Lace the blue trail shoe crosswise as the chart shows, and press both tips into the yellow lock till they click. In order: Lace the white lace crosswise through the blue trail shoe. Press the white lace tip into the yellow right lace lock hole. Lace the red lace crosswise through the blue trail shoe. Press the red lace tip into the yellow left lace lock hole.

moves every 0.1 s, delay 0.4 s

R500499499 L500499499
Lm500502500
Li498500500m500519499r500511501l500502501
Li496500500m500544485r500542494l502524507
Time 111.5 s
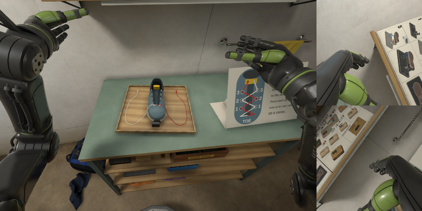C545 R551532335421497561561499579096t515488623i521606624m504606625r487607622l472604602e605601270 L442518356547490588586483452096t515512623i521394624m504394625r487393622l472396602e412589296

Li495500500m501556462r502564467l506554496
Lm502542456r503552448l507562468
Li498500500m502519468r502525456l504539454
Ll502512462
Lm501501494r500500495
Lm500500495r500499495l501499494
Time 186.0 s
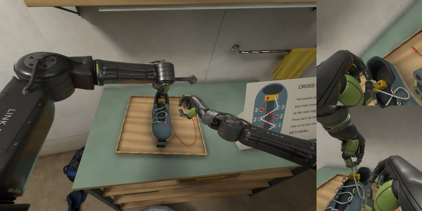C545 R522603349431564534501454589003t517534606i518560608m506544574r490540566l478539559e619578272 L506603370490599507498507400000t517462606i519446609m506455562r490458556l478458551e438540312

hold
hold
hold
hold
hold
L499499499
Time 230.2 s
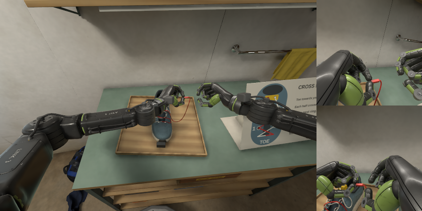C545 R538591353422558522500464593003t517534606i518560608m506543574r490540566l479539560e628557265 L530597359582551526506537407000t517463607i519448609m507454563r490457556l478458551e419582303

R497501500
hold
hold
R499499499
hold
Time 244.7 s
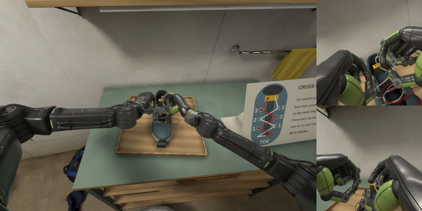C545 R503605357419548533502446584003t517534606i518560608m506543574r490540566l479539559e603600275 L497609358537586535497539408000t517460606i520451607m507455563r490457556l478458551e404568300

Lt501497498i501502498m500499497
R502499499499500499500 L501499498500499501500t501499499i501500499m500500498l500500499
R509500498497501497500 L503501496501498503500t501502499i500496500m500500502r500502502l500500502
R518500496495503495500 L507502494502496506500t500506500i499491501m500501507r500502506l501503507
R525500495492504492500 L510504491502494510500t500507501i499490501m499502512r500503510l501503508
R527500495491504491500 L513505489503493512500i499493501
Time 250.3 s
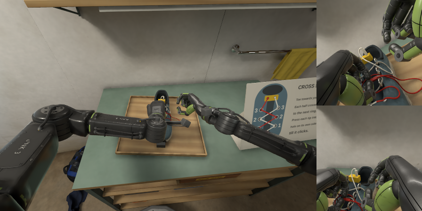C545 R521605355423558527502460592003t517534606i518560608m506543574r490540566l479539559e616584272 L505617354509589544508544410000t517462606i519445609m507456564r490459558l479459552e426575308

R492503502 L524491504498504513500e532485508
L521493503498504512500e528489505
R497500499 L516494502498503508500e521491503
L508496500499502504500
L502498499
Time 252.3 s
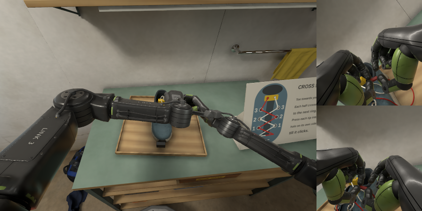C545 R522607356412542524508463593003t517534606i518560608m506543574r490540566l479539559e613593267 L519608356491591540490539408000t517462606i519445609m507455563r490457556l478458551e443564313

hold
Rt501504500i501495500
hold
Rt500503500i501494499
Rt500497500i501494499
Rt500501498i500496498
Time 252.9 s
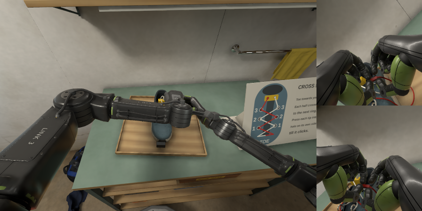C545 R520608356411538525510464593003t517534606i518560608m506543574r490540566l479539559e611597266 L519608356491591540490539408000t517462606i519445609m507455563r490457556l478458551e443564313

Rt502510493i502490493m500500497r500500498l500501498
Rt502519488i503485488r500500497l501500497
Rt502521488i504482487m500500497
Rm500500497r500500497l501501497
Ri504481486m500500497r500500497l500500498
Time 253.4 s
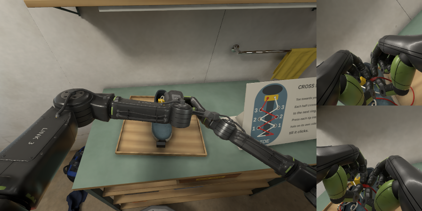C545 R520608356411538525510464593000t518535606i519553608m506543574r490540566l479539559e611597266 L519608356491591540490539408000t517462606i519445609m507455563r490457556l478458551e443564313

Rt503521487m500500497l500500498
Rt503521486i505480484m500500497r500500497l500500498
hold
Rm500500497r500501497l500501498 Lt501497499i501504498
Lt500501500i500501500
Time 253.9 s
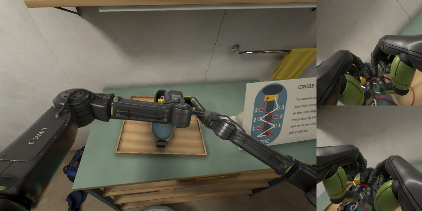C545 R520608356411538525510464593000t518537606i519554608m506543569r490540562l479540555e611597266 L519608356491591540490539408000t517462606i519445609m507455563r490457556l478458551e443564313

Rm500500497 Lt500502500i500498500
Rm500501498r499501498l500501499 Lt500505500i499495500
Rt503519488i505481486 Lt500504500
Rt502518489i504482487m500501499l500501499 L499499500t500502500m500501503r500501502l500501502
Rr500502499 Li500499499m500502507r500501504l501502503
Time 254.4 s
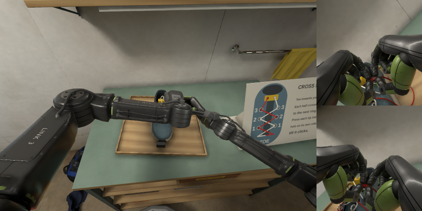C545 R520608356411538525510464593000t518537606i519554608m506544566r491541558l479540553e611597266 L519608356491591540490539408000t517462606i519445609m507455563r490457556l478458551e443564313

Lm500502507r500503505l501502506
Rt503517490i504483488 Lm500501507r500501506l500501503
Rt502513493i503487491m500501499r500501499l500501499 Lm500500502
Rt501510494i502489493 L496496499m500500502r500499503l500500502
L491492499m500500502r500500502
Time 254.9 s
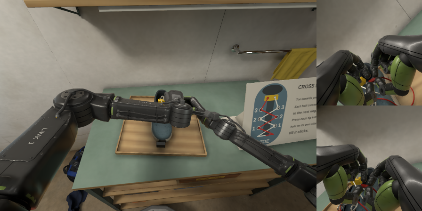C545 R520608356411538525510464593000t517537606i519553609m506545563r490542556l478541551e611597266 L519608356491591540490539408003t517466606i518440609m507456566r490458558l478459553e443564313

L487491499501501497500r500500502
L485494500503504493500l500500502
R499502499500500499500 L484498500504506490500m500499502
R499507500501500497500 L484500500505506488500
R499513502502500495500 L484502500505507486500l501501501
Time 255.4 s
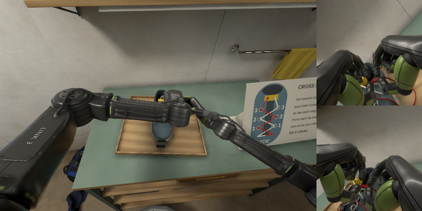C545 R520608356411538525510464593000t517537606i520553609m506546562r490544555l478542550e611597266 L518606356491591540490539408002t517466606i518440608m507457572r490459564l478460557e442564313

R499516502503499494500 L484505501505507486500e463511487
R497515502502499494500 L485509501506507487500e468512486
R493510502 L488516501505507488500
R491505501501500498500 L491520501504505490500
R490503500 L494520500
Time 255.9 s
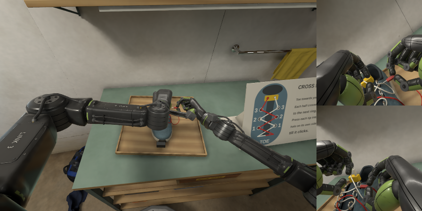C545 R520611357412541525509462592000t517537606i520553609m506546562r490544555l478542550e610598267 L511605357513588546490547412002t517466606i518440608m507457574r490459566l478461559e424567309

R493501500500500500500 L497514499501501498500
R496500500
L500500499500500500500
R500499499
hold
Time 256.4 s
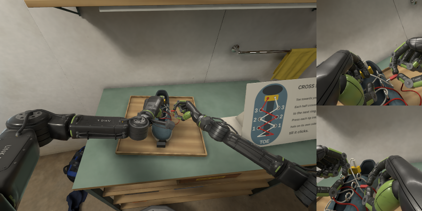C545 R517617358415545525505459591000t517537606i520553609m506546562r490544555l478542550e607600268 L506614358533580550491556417002t517466606i518440608m507456575r490459566l479461560e413576302

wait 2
R498498500
R496497500
R495497500
R494498500
R494498500
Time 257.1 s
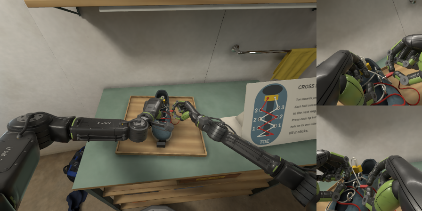C545 R516617358414545525506460591000t517537606i520553609m506546562r490544555l478542550e607601269 L506615358534580550491556417002t517466606i518440608m507456575r490459566l479461560e412577302

R494498499
R494498499
R495499499
R495499499
R495499499
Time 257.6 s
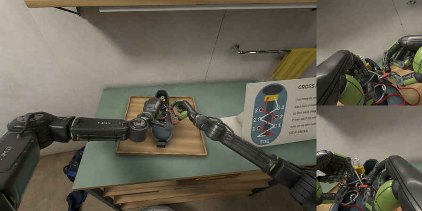C545 R514617359414545525506460591000t517537606i520553609m506546562r490544555l478542550e605601270 L506615358534580550491556417002t517466606i518440608m507456575r490459566l479461560e412577302

R494498499
R495498499
hold
R498499499
hold
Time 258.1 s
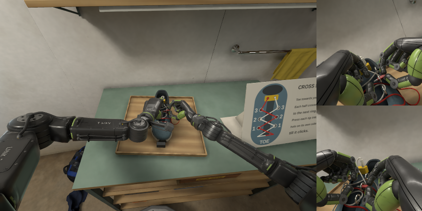C545 R512617359414545525506460591000t517537606i520553609m506546562r490544555l478542550e604602271 L506615358534580550491556417002t517466606i518440608m507456575r490459566l479461560e412577302

Rt501512494i501488492m500499501r500499501l500499501
hold
Rt502513493i502487491 L503501500500498499500
Rt502515492i502485490 L506503501501496498500
Rt502517490i503483488 L506503501
Rt502516490i503484488 L504503501
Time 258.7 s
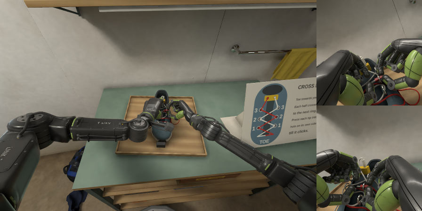C545 R510617359414545525506460591000t517537606i520553609m506546562r490544555l478542550e603603271 L506615358534580550491556417002t517466606i518440608m507456575r490459566l479461560e412577302

Rt503517490i504483488 L502501501
Rt503519488i504482486
Rt503521486i504480484
Lt500496500i500505500
hold
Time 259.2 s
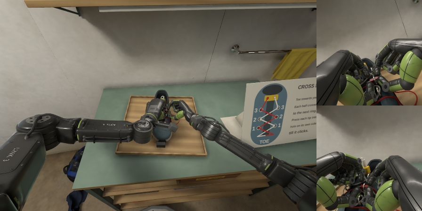C545 R510616359414545525506460591000t517537606i519553609m506545563r490543556l478542551e603603271 L509617359533579552495556418002t517466606i518440608m507456575r490459566l479461560e416580302

Ri505479483 Li501505500
Lt500502500i501505500
Li500501500
Lt501497497i501505496m500500498r500500499l500499499
Lt502489494i502510493m500500497r500500497l500500497
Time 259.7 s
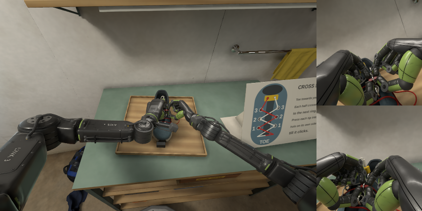C545 R510617359414545525506460591000t517537606i519553609m506545563r490543556l478542551e603603271 L509617359533579552495556418000t517463606i518443608m507456575r490459566l479461560e416580302

Lt502485492i503513491
Li503512493m500500497r500500497l501500497
Lm500500497r500500497l501499497
Lm500500497
Lm500500497r500500497l500500498
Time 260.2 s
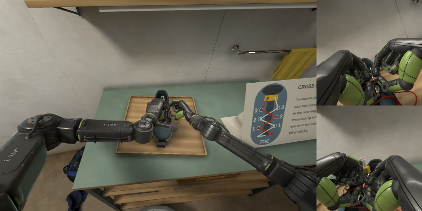C545 R510616359414545525506460591000t517537606i519553609m506545563r490543556l478542551e603603271 L509617359533579552495556418000t518464606i519447607m507456573r490459565l479461559e416580302

Lm500500497r500500497l500500498
Rt504521486i505480484
Rt503516490i504485489m500500502r500499502l501500501 Lm500500497r499499498l500499498
Rt502506496i501497495m500499507r500499503l501499503
Rt501498500i500505499r500498508l501497506 Lm500500497r499499498
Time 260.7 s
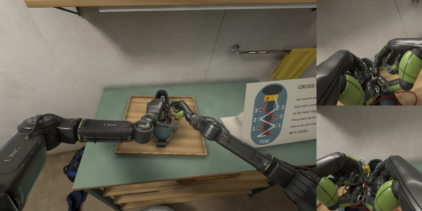C545 R510616359414545525506460591000t517537606i519553609m506545563r490543556l478542551e603603271 L509617359533579552495556418000t517463606i519447607m507456569r491460560l479460554e416580302

Rt501496500i499507499m500499509r500499505l501498507
Ri499507500 Lm500499498r500499499l500499499
Rt500496501r500500502
Rl500500501
Rr500500502l500500501
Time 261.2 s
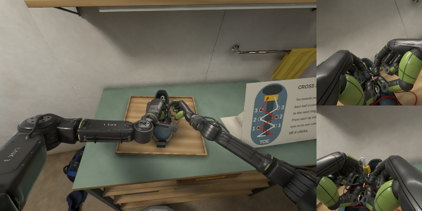C545 R510617359414545525506460591000t517538605i519555608m506544568r490541560l478540554e603603271 L509617359533579552495556418000t518463606i519447607m507456564r490459557l479459552e416580302

Rr500500502
Rt500503499i500498500m500500499r500500501l500500499 L498499499
Rt501507497i501494498m500500497r500500498l501500497 L494499499r500499499
R500499499t501506498i501495499 L490499500e493495499
R502498498t501504498m500500497r500500497l501501497 L490498500500499503500
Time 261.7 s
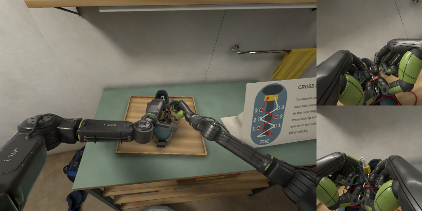C545 R510617359414545525506460591004t517533607i518560607m506543574r490541564l479539559e603603271 L509617359533579552495556418000t517463606i519447607m507455563r490458556l478458551e416580302

R505497498t499496502i499504502m500500502r500500502l500500502 L491496499500498508500
R507495498i499504502l500500502 L492494498500497513500
R506491498t499496502 L492492498499497515500
R505486497m500500502l500500501 L490489498496497510500
R502481497501500499500l500500501 L487487498493498504500
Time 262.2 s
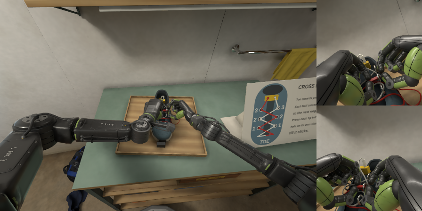C545 R510616359414545525506460591000t518538604i519556606m507543571r490541563l479539557e603602271 L506617359532579552494556417000t517463606i519447607m507455563r490457556l478458551e414578302

R495480497503500498500 L488487498491500495500e485486497
R488482497505500497500 L489487499490500489500e481488494
R482486496506501495500 L490487499490501486500
R478491497507501494500e488506508 L491488498490501486500
R478493497508501494500e486507508 L493490498492501488500
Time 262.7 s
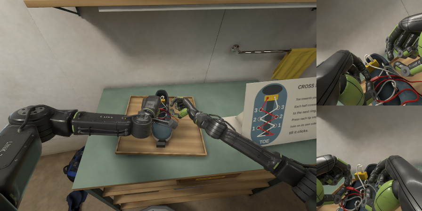C545 R513611358415545526506459591002t517534606i518560608m507543574r490541565l479539559e607598271 L500613358514586548488550414000t518463606i519447607m507455563r490457556l478458551e414572304

R480495497507501495500 L495492498494501492500
R485496497505500497500 L497496499497500496500
R491497498504500498500
R496498499
hold
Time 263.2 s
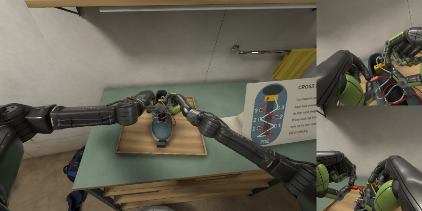C545 R506605357419549531503450586003t517534607i518560608m507543574r490541566l479539559e603600274 L497608358532588534496537407000t518463606i519447607m507455563r490457556l478458551e404568300

hold
hold
hold
hold
R501499499
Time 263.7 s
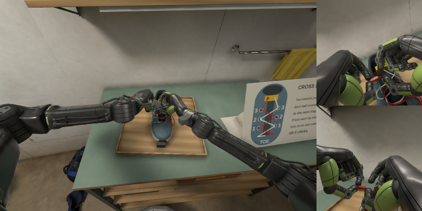C545 R500604357421550536501443582003t517534607i518560608m507543574r490541566l479539559e599603275 L496607357537588530498533406000t518463606i519447607m507455563r490457556l478458551e403567299

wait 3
R499499499500502496500
R497500499500504492500
R496499499500505489500
R495499499500506487500
R495500500500507487500
R495500500500506489500
